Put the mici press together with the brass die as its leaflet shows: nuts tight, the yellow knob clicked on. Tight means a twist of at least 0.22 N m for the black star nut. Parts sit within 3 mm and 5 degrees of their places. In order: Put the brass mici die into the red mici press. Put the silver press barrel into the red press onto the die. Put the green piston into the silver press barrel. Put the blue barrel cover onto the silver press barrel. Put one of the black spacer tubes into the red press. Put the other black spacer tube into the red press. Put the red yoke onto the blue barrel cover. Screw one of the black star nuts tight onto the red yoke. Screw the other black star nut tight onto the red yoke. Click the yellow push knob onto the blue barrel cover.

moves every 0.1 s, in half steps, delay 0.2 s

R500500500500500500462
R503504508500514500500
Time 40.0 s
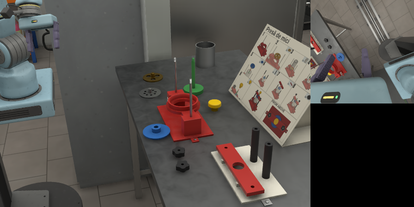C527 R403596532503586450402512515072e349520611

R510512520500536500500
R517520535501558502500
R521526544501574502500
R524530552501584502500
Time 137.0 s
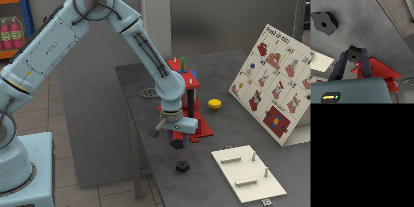C527 R503667513500600500407500536036e452550506

R478406544500434500500
R479406551500430500500
R480412560500430500500
R482418569500426500500
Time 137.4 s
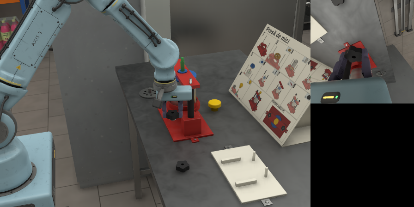C527 R499646522500600500400500493036e440539502

R486436581500426500500
R493458590500430500500
R503478600500434500500
R511488607500434500500
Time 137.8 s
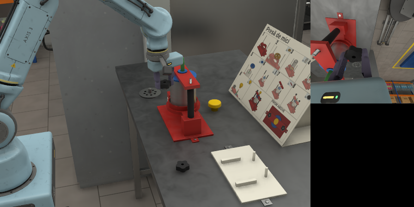C527 R495630538500600500419500442036e436537503

R519492608500436500500e531544551
R525490606500436500500
R530488603502436499500
R532486591502442499500
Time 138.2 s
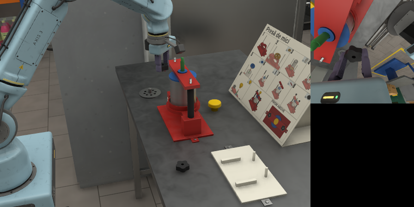C527 R499627561500600499457499410036e442546513

R525488569501458502500
R515494544500472500500
R510496523502484499500
R505496516502490499500
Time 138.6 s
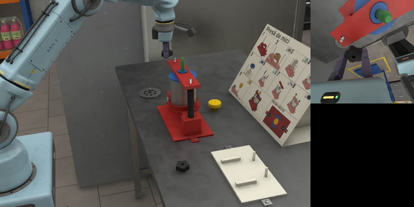C527 R504625578500600500493500400036e449557522

R503498510500494500500
hold
hold
hold
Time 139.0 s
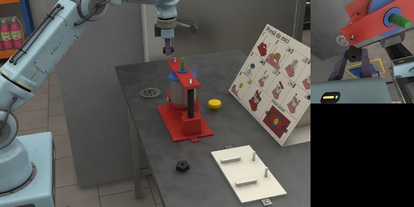C527 R505624581500600500500500400036e450559523

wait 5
R520502503
R535504503
R531514501498500501500
R514518499
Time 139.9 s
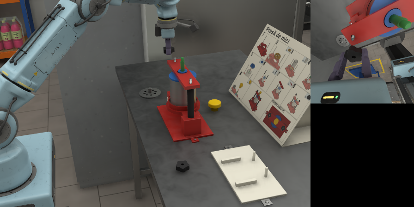C527 R508624582500600500500500400036e452562524

R506518501
R501518502
R500518500
R498522501
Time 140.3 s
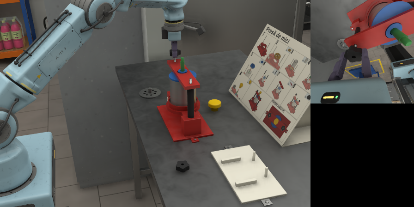C527 R511628582500600499500499400036e454565525

hold
R500522500
hold
hold
R500508500
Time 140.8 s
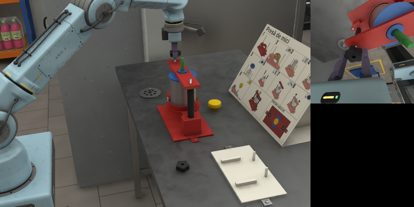C527 R511628582500600501500501400036e454564525

R497494500
R493484500
R486478501
R480486500
R477494500
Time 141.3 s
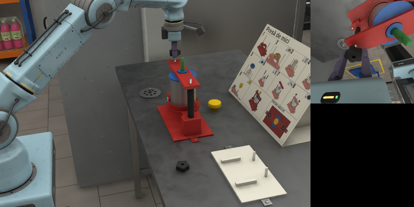C527 R510626582500600499500499400036e453563525

R483498500
R488500501
hold
R497500500502500499500
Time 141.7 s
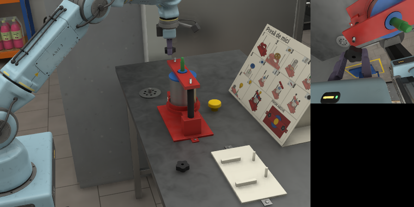C527 R506624582500600499500499400036e450560524

hold
hold
hold
hold
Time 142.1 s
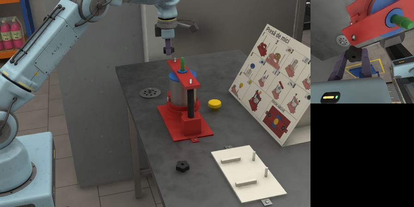C527 R506624582500600500500500400036e450559524

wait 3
R517502500498500501500
R533504500
R530512500
R513516500
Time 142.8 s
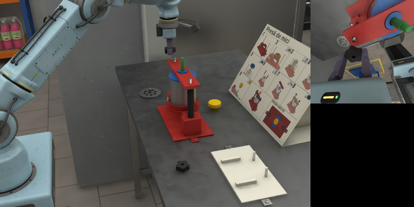C527 R509625582500600499500499400036e452562525

R503516500
R503518500
R500518500
R498518501
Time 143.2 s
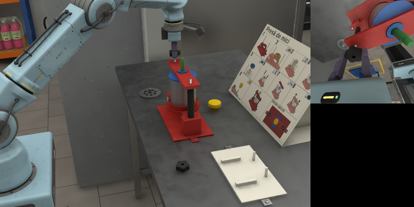C527 R511628582500600499500499400036e454565525

R500510500
hold
hold
R497502502500526500500
R491502504500556500500
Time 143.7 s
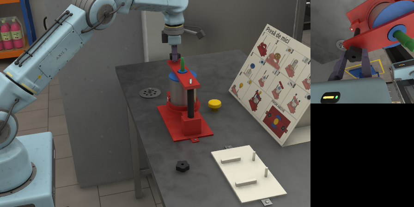C527 R511630582500600499500499400036e454565525

R489502506500578500500
R486502508500592500500
R487504510500600500500
R488502514498602501500
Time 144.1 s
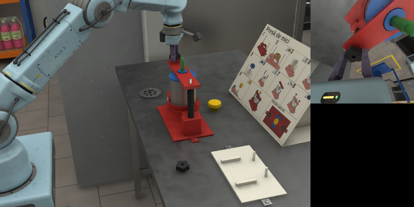C527 R509630582500600499457499410036e451563527

R491504514498604501500e477506533
R493504518498608501500e478510534
R496504518498612501500
R499504518498612501500
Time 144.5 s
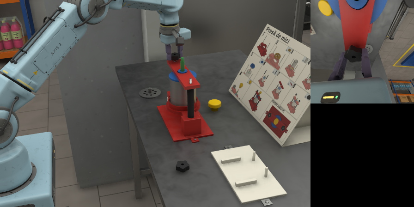C527 R507630585500600500406500465036e446564533

R503504518498610501500
R506504515498608501500
R509504516498610501500
R512504513498614501500
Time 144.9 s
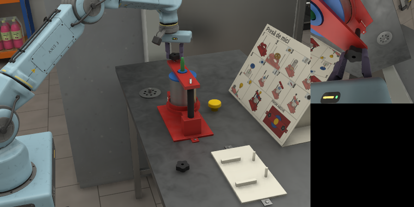C527 R507630588500600499411501546036e444568538

R514504509500616503500
R516504505500616503500
R517504502498616501500
R516506498498612501500
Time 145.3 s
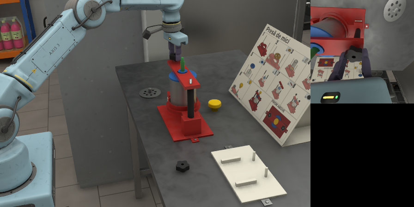C527 R510630591500600499476501597036e445575543

R514506495500610503500
R512506493498610501500
R510506490498610501500
R508506487500612500500e495510514
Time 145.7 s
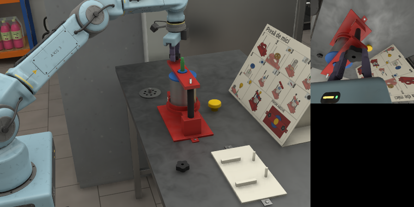C527 R514630590500600499556501583036e447579544

R505506486498610501500e488510514
R502506486498612501500e488508514
R499506486498610501500
R496506488498598501500
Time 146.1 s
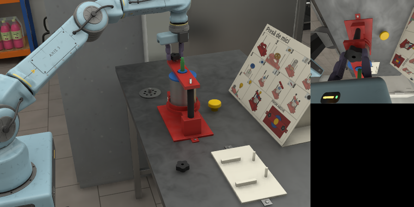C527 R516630587500600499599500515036e445580546

R496506491500572500500
R496506495500544500500
hold
hold
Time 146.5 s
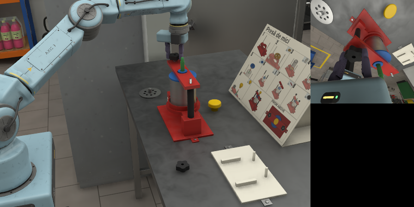C527 R515630584500600499589499453036e441580549

R500506503498502501514
hold
R500506503500500500500
hold
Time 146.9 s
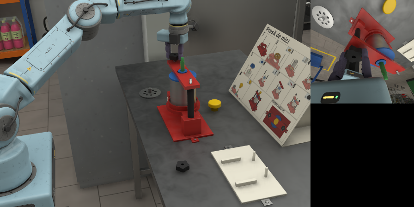C527 R515630584500600499587499450039e442580549

R498500501501498502500
R503500500501492502500
R506500501500482500500
R508500504500464500500
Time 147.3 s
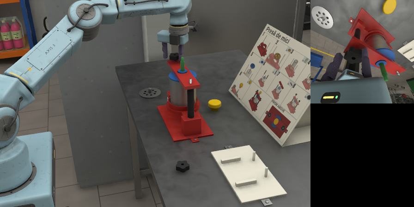C527 R515631584500600499587500451051e442580548

R506500508500444500500
R505500514500420500500
R502498519500402500500
R499500518501394502500
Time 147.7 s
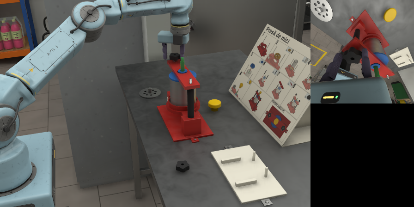C527 R516631585500600499599500484051e446581546

R493500520501390502500
R489500518502390499500
R485500516502390499500
R482498513500392500500
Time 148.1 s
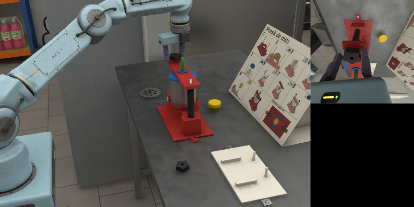C527 R516631590499600499580501560051e448582544

R482500509500390500500
R478500504501390502500e483474498
R477498500500390500500
R479500496500390500500
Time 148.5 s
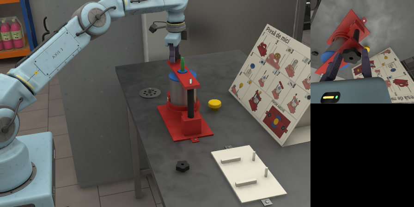C527 R512631592500600499509501600051e446577544

R480500490500390500500
R482500486502390499500
R485498484502390499500
R491498482500390500500
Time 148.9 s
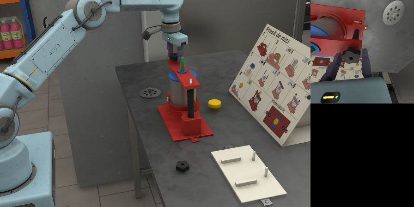C527 R507631591500600499432501574051e444569540

R494500479500392500500
R497500480500390500500
R502498479500392500500
R507498480501396502500
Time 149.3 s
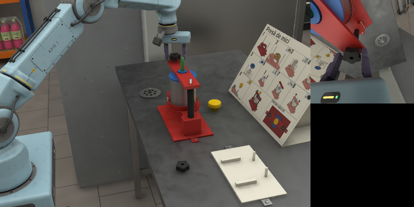C527 R505631586500600499400500499051e445564534

R511500482501396502500e517496477
R514500485502396499500e516500481
R513500490502406499500e517502482
R514500492500424500494
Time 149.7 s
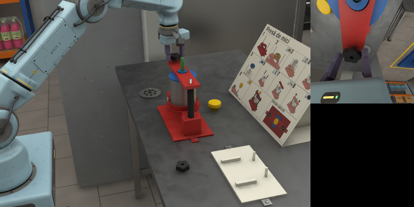C527 R507631582499600499431499428051e449562528

R512500499500446500500
R508500504500468500460
R504500505501484502460
R501500504501494502462
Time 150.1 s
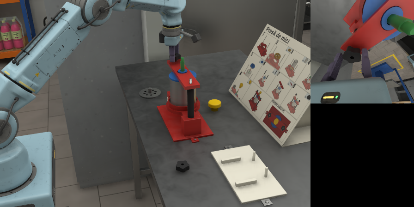C527 R510631581500600499475499403042e452564526

R500500503500500500500
hold
R497500502500518500500
R494500505500544500500
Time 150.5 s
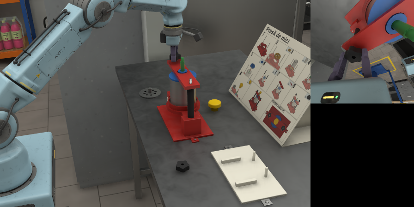C527 R510631582500600499480499402036e452564527

R490500507500572500500
R487500510500592500500
R487502512500604500500
R489500516498606501500
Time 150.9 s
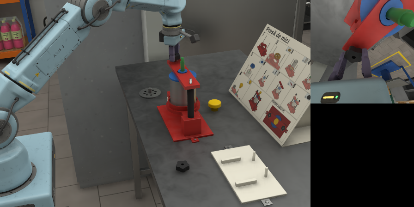C527 R508631583500600499444499417036e450563529

R492500516498608501500
R496500518498610501500
R499500518498612501500
R503500518498612501500
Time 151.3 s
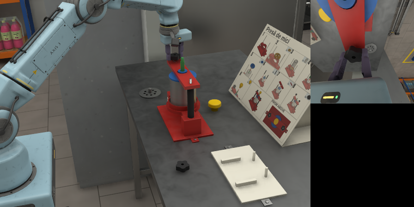C527 R507631586500600500402500482036e446564534

R505502516498610501500
R508502514498608501500
R511502512498610501500e497534530
R513502508498608501500
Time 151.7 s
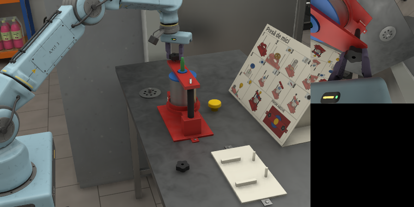C527 R508631589500600499421500561036e445569539

R515502506498610501500
R517500502498612501500
R516500498498612501500
R514500495498608501500
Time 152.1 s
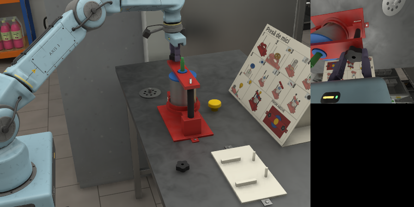C527 R511631591500600499492501600036e445576543

R514500492498610501500
R512500489498610501500
R509500486498612501500
R506500485498612501500
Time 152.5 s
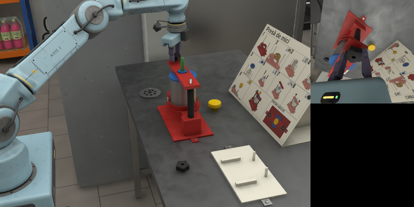C527 R514631589500600499567500574036e446580545

R502500483498610501500
R500500483500610503500e484506515
R496500485500596503500e485506516
R494500489500580503500
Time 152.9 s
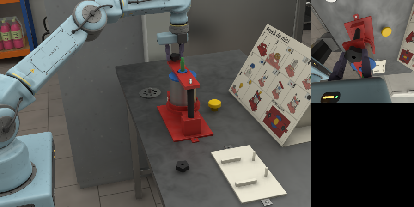C527 R516631586500600499600500499036e443580547

R495500494500554503500
hold
R500500500501504502500
hold
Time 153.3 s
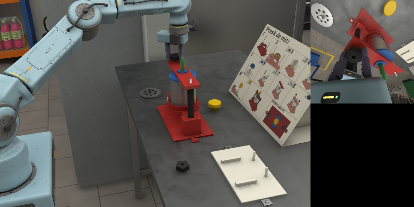C527 R515631584500600499587499451036e441580549

hold
R500500500501500502514
hold
hold
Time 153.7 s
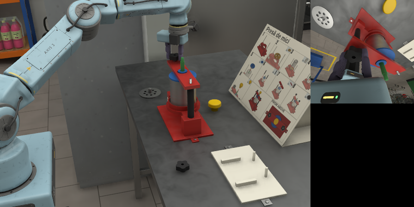C527 R515631584500600499587499450037e441580549

hold
R501500502500494500500
R506500501500486500500
R508500501500472500500
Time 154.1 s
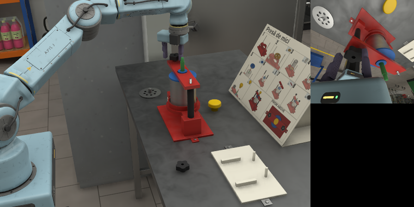C527 R515631584500600500587500450051e442580549

R508500504500452500500
R504500512500430500500
R503500518500408500500
R498500521500394500500
